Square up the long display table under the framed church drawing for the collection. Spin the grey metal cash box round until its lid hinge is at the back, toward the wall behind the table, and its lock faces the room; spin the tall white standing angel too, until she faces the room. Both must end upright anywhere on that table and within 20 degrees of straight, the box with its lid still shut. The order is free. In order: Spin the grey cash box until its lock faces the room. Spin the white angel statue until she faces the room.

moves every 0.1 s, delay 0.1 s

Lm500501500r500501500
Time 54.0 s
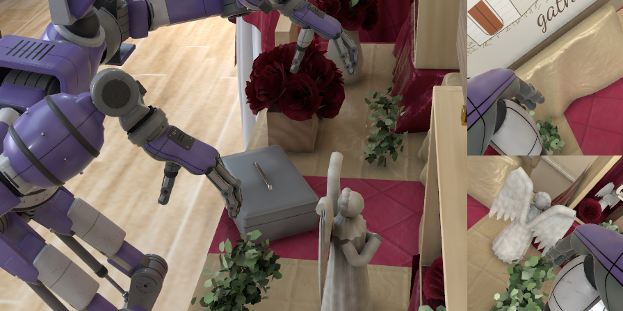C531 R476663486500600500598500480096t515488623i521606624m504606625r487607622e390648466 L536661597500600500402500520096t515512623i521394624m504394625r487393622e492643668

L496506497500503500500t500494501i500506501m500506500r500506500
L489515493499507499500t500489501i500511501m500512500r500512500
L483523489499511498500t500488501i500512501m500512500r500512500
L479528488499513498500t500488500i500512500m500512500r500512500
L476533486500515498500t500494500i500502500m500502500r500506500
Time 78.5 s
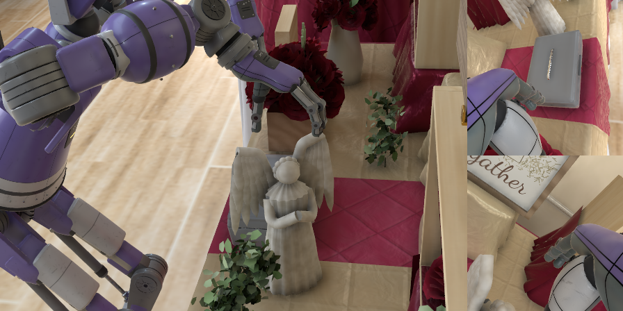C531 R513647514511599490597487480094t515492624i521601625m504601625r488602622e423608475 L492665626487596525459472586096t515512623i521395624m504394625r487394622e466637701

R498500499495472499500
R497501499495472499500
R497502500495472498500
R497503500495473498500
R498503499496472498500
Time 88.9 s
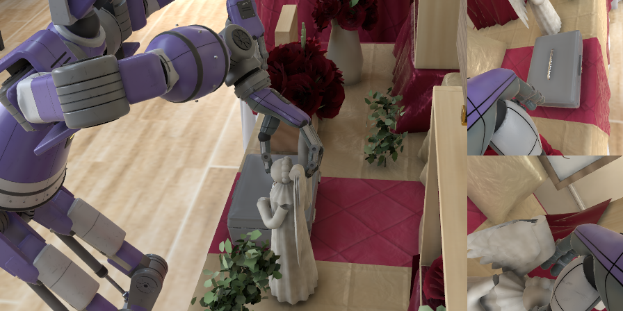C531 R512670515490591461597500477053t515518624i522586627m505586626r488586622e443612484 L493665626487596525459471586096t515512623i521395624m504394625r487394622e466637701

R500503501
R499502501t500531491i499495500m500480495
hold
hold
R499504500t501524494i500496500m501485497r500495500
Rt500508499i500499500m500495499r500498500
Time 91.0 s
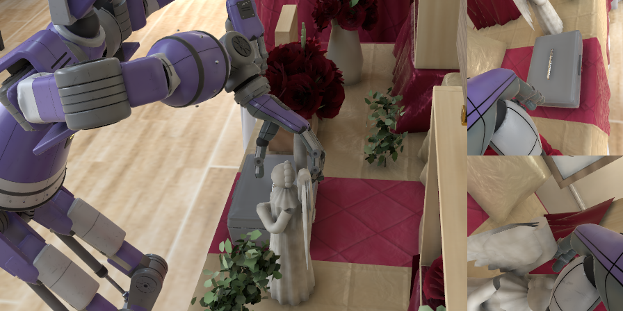C531 R512671515491591460597500477081t515501624i521601625m504593625r487594622e443612484 L492665626487596525459472586096t515512623i521395624m504394625r487394622e466637701

Ri500496500
Ri500496500
Ri500496500r500497500
R500498500i500496500
R500490500
R500481500r501497500
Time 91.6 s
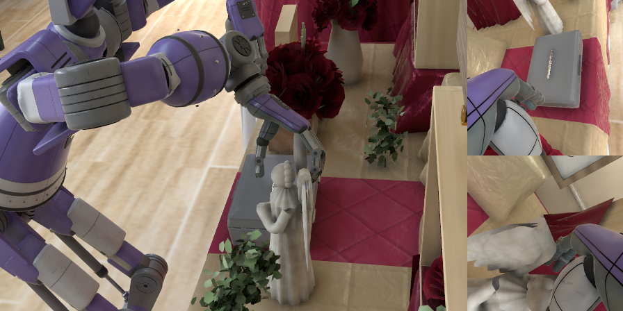C531 R512669515491591461597500477077t515501624i521593625m504593625r487594621e443612484 L492665626487596525459471586096t515512623i521395624m504394625r487394622e466637701

R499471500
R499462500
R494457501
R488459502r499500500e489487500
R479467503r499502500
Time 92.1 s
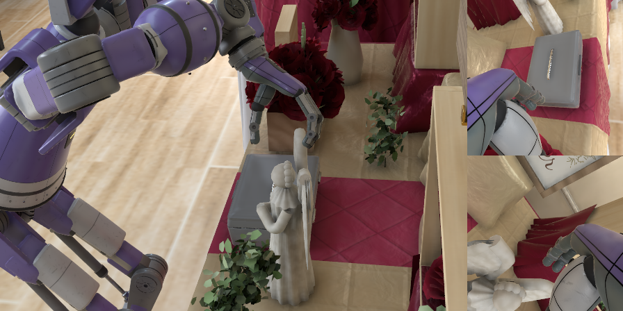C531 R509649516491591461597500477077t515501624i521592625m504593625r488591621e438604485 L492665626487596525459472586096t515512623i521395624m504394625r487394622e466637701

R472477504
R470486504
R472493504
R484497502
R496499501
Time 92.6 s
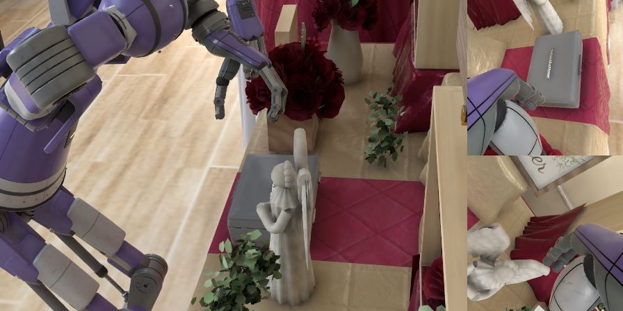C531 R496642518491591460597499477077t515501624i521592625m504593625r487593621e430601483 L492665626487596525459472586096t515512623i521395624m504394625r487394622e466637701

hold
hold
hold
hold
hold
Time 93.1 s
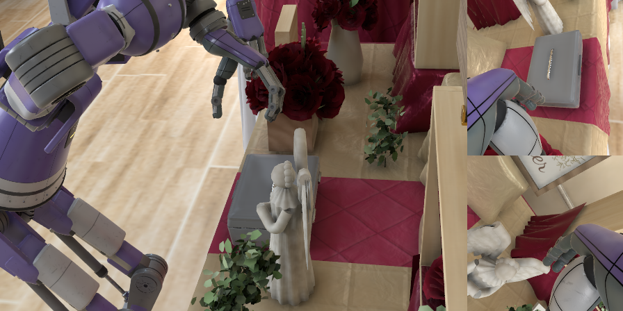C531 R496642518491591460597500477077t515501624i521592625m504593625r487593621e430600483 L492665626487596525459472586096t515512623i521395624m504394625r487394622e466637701

hold
hold
hold
hold
hold
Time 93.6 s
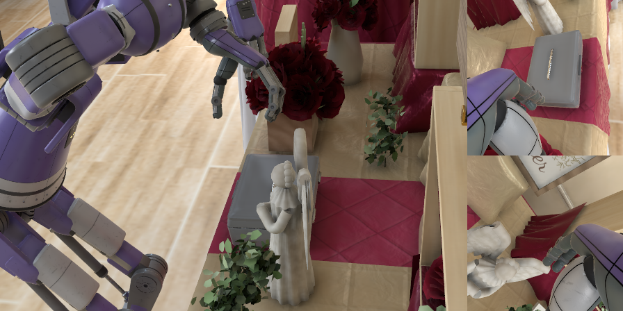C531 R496642518491591460597500477077t515501624i521592625m504593625r487593621e430600483 L492665626487596525459472586096t515512623i521395624m504394625r487394622e466637701

done
